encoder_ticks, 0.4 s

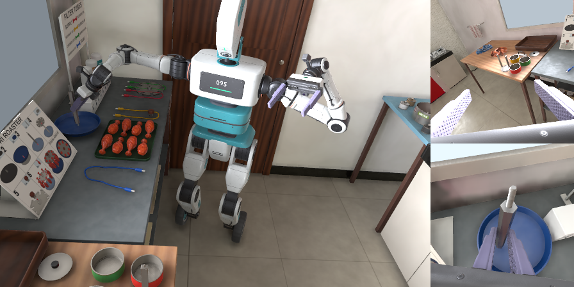R joints 100 100 -96 114 -127 100 -76, 324 -652 966, 5 -61 -79, -100 4 -9, 22. L joints 9 72 62 142 -79 89 17, 352 304 1228, 87 -31 -38, -40 -89 -19, 128. Torso joints 331. Base. Camera 1459 307 1793, -80 -18 -58, -29 95 10
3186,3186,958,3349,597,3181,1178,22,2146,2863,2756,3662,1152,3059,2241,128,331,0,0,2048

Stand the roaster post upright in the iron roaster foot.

3129,3251,931,3412,493,3142,1134,0,2146,2863,2756,3662,1151,3060,2240,128,331,0,0,2048
